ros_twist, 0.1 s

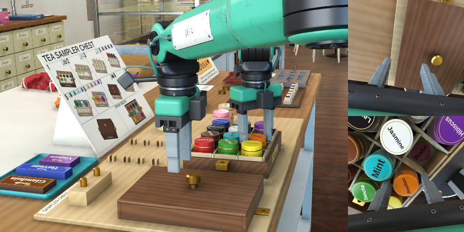R 428 32 82, -1 0 -100, -71 -71 0, 55. L 509 348 132, 0 0 -100, -1 -100 0, 55. Base. Camera 231 1196 451, 31 -92 -26, -95 -31 -3

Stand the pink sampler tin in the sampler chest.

right_twist: {linear: {x: 0.056, y: -0.096, z: 0.130}, angular: {x: 0.00, y: 0.00, z: 0.00}}
right_gripper: {position: 0.055}
left_twist: {linear: {x: 0.000, y: 0.000, z: 0.000}, angular: {x: 0.00, y: 0.00, z: 0.00}}
left_gripper: {position: 0.055}
cmd_vel: {linear: {x: 0.000, y: 0.000}, angular: {z: 0.00}}
